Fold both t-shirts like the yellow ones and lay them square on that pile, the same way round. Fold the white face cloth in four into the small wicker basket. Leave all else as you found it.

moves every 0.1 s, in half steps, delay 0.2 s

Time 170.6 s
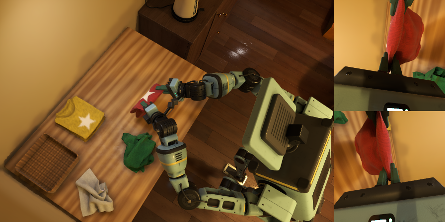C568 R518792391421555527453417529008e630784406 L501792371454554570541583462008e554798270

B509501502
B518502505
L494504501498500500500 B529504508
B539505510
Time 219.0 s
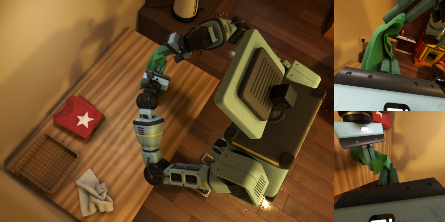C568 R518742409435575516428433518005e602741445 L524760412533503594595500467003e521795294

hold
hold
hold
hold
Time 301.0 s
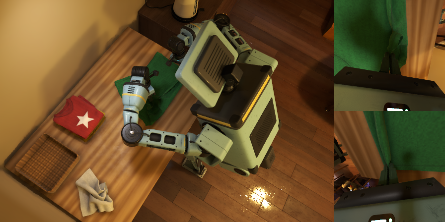C568 R562847451535591479422541548003e608803504 L512840398528593478548467419004e492794335

R497508504496502491500 L491518504496512491500e503498519
R498508502496500491500 L493518503497510493500e503504519
R498508502495500493500 L495514503499508496500
L498508502498504498500
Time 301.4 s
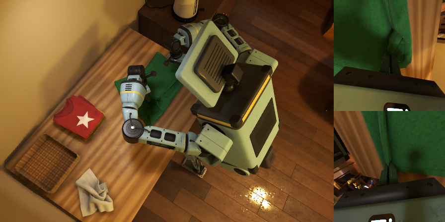C568 R561849452541588475426548546003e606803503 L509845400533590472536460416004e492794339

hold
L500502500
hold
hold
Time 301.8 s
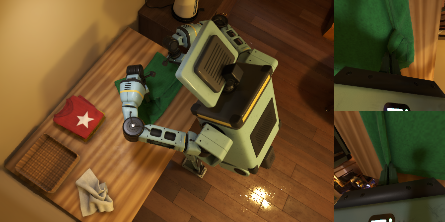C568 R560850452544586473427551545003e605804503 L509847400534589470533459415004e493795341

hold
hold
R502500498
hold
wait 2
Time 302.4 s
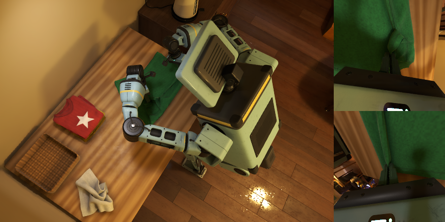C568 R561850452543586473427551545003e605804503 L509847400534589470533459415004e493796341

R496500501 L495504507
R493500505 L491508515
R493500505 L491510515
R495500503500500500515e494488499 L494506509500500500507
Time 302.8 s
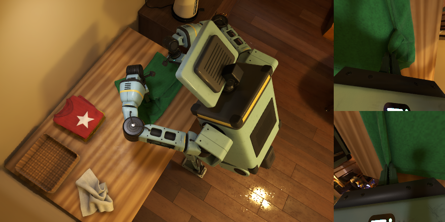C568 R560850452543586473427551545003e605804503 L508848401534589470533459415004e493796342

R498498502500500500507 L497502504
hold
hold
R500500500500500500497
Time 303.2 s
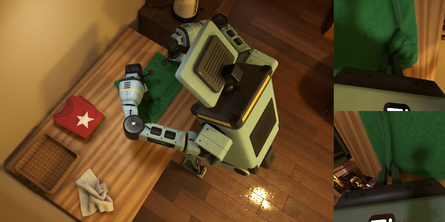C568 R559850453544586473427551545010e604802503 L507849403534589470533459415011e493797344

hold
R500500500500500500505
hold
hold
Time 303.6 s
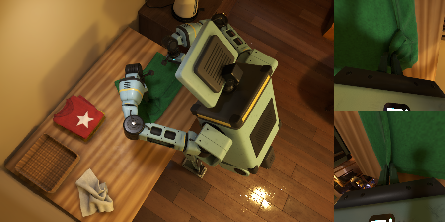C568 R559850453544586473427551545006e604802503 L507849403534589470533459415011e493797344

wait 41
R500500500500500500510 L500500500500500500511
hold
L500498500
hold
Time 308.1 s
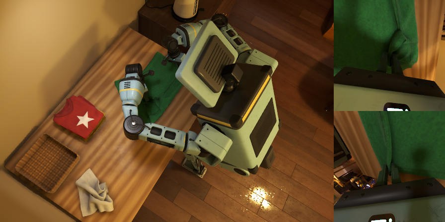C568 R559850453544586473427551545018e604802503 L507849403534589470533459415019e493797344

hold
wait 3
L498500502
R496500501504500509500 L497502506507502507500
R491502504511500518500 L494504511511502514500
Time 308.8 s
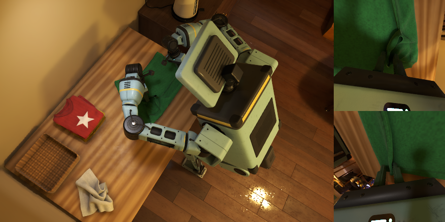C568 R559850453544586473427551545020e604802503 L507848403534589470533459415022e493797344

R486502508514500521500 L493504517513500517500
R484504511512500521500 L492504521513500517500
R481504513512500521500 L489506524513500517500e500488500
R479504512512500523500 L488506528513500517500
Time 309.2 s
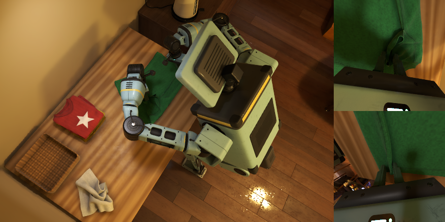C568 R558850454534591479422540548020e606801504 L506849405526593476535467412022e493796343

R480502510512500523500 L489506526513500517500
R482502511512500521500 L491504525513500519500
R486502510514500521500 L490502520515500519500
R488500508512500521503 L493502515513502517503
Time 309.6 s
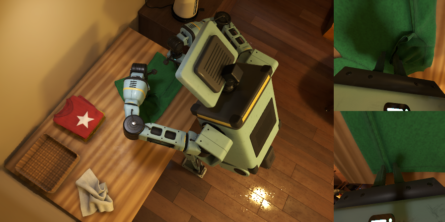C568 R553851456519597488417523551020e608799505 L504851411514598485538481410022e493794343

R493496505508500514500e506486503 L495496507510500510500
R495490503505500507503 L497490504505498505506
R498480502503500505500 L498480502504498503500
R498470500501500504504 L500470502504498501503
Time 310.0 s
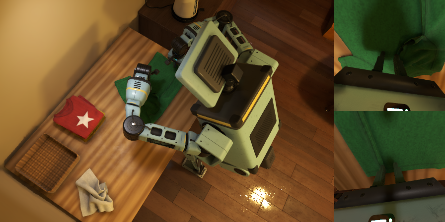C568 R551851458506600496415507553023e610797506 L502851414503600494540494408025e493793342

R500464500501500504500 L500462500504498501500
R500458502504500503503 L500458500504498503504e501472494
R498454502504500503500 L500454502506498503500
R493454503501500504500 L493454505
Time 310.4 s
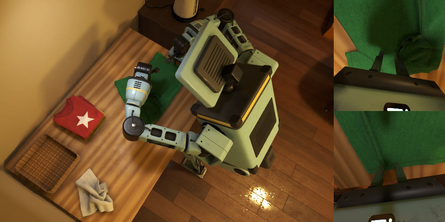C568 R550845458502600498415503553030e611794506 L502845414501600497541497409032e493791341

R474472519 L471474515
R450492537500500498500 L444492528
R439506543499500496500 L432506534496498497500
R441508542 L435508532
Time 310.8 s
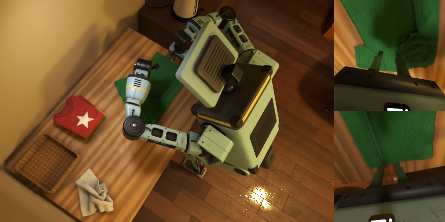C568 R548836460500600500415500553033e610790506 L499836416500600500542500409036e493786341

R446508539 L441508530498500500500
R450508535498500500500e474498485 L446508528498500500500e512496543
R453510532498500498500 L448512525e512496545
R458510531 L453512524498498502500e514504543
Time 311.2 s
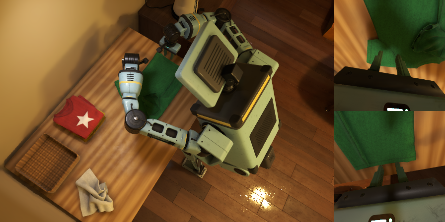C568 R536837469502600499415502553033e604791503 L485837423502600498543497410036e495788349

R463514525500500498500 L459514521498498500500
R467514522 L466514518498500500500
R474514519498500500500 L471514513498500500500
R479514516498500500500 L478516510498498500500
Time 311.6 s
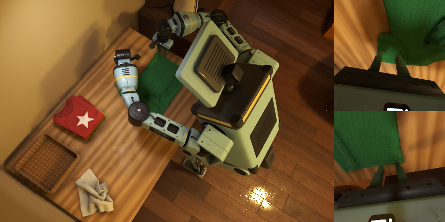C568 R526840476504600498415505553033e598791499 L475840429503600496544495410036e498788359

R486514510498500498500 L484516507498498500500
R491514504 L489516506
L495510503498500500500
R500504502
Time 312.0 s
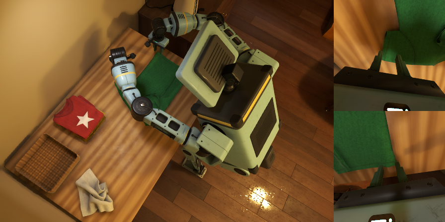C568 R522843480506600496415507553033e595793496 L470843431503600495544494411036e501791365

hold
R500500500
hold
hold
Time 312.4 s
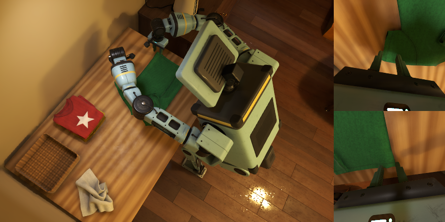C568 R521844480506600496415507553033e594793496 L470844431504600494544493411036e502791367

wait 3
R498508500 L500508502
R496516499 L499518506
R496524501 L499526506
R500528502 L500528502
R502530500 L500528500
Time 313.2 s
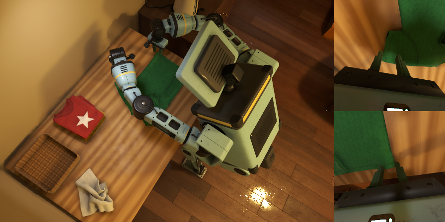C568 R521846480506600496415507553033e594794496 L470846432504600494544493411036e503792367

R500528498 L500528500
R500524500 L500524500
R500518500 L500518498
R500508500
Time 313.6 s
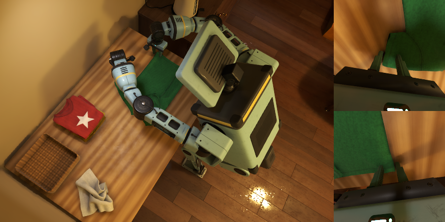C568 R521852480506600496415507553033e594797496 L469852432504600494544493411036e503796368

R500506500500500500496 L500508500500500500495
R502506498 L500508498
R504504499500500498494 L501508496498500500490
R505504497 L503508493
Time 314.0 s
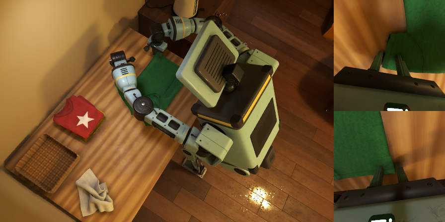C568 R521853480505600496415506553029e594798496 L469853432503600494544494411036e503796368

R505504497500500498493 L504508491498500500490
R507504497 L504508491498500500490
R505504497500500500496 L501506494498500500497
L501506494
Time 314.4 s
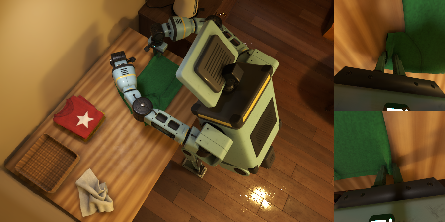C568 R521853480506600497415506553017e594798496 L470853432503600494544494411017e502796366

R504504499498498500496 L501508494500500498496
R504504499 L501506494
R504504499500500498497 L501508494500500500497
R504504499 L503508494
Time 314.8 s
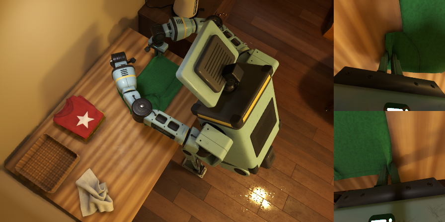C568 R522853479505600496415506553009e595799497 L470853431503600494544493411010e501796365

R504506499 L501508494
R504506499 L501508494
R505506497
L501508496
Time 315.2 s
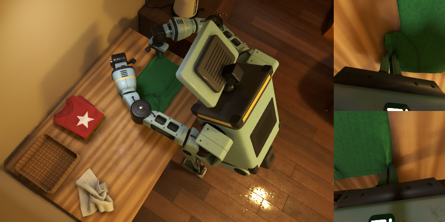C568 R523853479506600497415507553004e595799497 L471853430503600495544494411006e500796363

hold
hold
hold
hold
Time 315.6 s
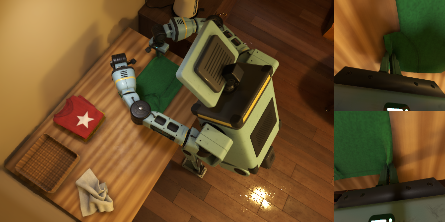C568 R523853478506600497415507553004e596799497 L471853429503600495544494411006e500796362

R502500500500500500500 L503496496498496500500
R504494499 L505486495498494500500
R504490499 L507478497500492500500e496478489
R502486498e505488505 L509472496502490500495e493478484
R505486497500500502500 L509470494502488502500
R505484497502500502500 L512468492502486500500
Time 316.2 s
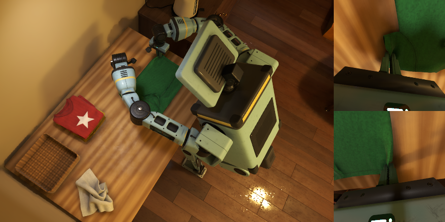C568 R524852478506600497415507553003e596798498 L472851429503600494548493412005e499794361

R507484497 L516466491502486500500
R507484495 L518466489500486500500
R509484494502500502500 L521464488500484502500
R509484494 L523464486502482502500
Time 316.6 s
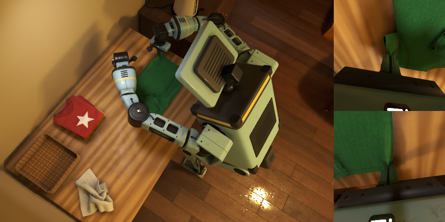C568 R525849477505600497415505553003e597796499 L475844427503600496556495417003e497791357

R511484494 L530464483502482500500
R514484492500500502500 L532466482502480500500
R516486491502500502500 L534466480502480500500e494478466
R516486491502500502500 L539470477502480500500e495478464
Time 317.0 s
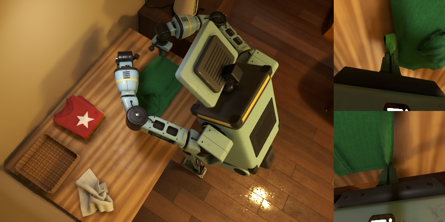C568 R527846476503600498415504553003e599794500 L480836424502600497566496425003e496787351

R516488489 L541474475502480502500
R518490489502500502500 L544478474502478502500
R518494489 L546484474502478500500
R518494489502500502500 L548486474502478502500
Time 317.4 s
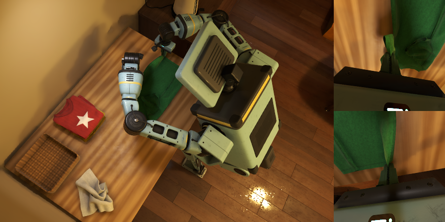C568 R531842474501600499415502553003e602793502 L488830419501600499577499436003e494783344

R519498487506500509500 L548492473504480509500
R521500488509500518500 L548498473507480518500e500480467
R520502490512500521500 L546504472508478520500
R518504489512500521500 L546508474508478520500
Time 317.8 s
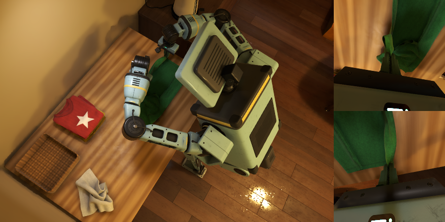C568 R535841471498600502415497553003e606793504 L498827413497600501586503449003e493781337

R516508489510500520500 L541516475506480520500
R516508491510500520500 L539518477506480520500
R516510493513500519500e522496510 L539520479506480520500
R514512492511500518500e517502507 L534522482506482520500
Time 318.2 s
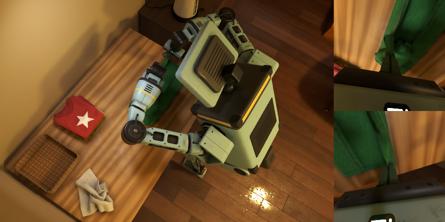C568 R539842469482598511417479552003e612793507 L508829407481598506591520464003e493778332

R512512492511500516500e517508509 L530526483506482520500
R511514494509500516500e511510504 L527528485507482518500
R509512496509500516500 L525528488505484515500
R509514496510500514500 L520528490505486515500
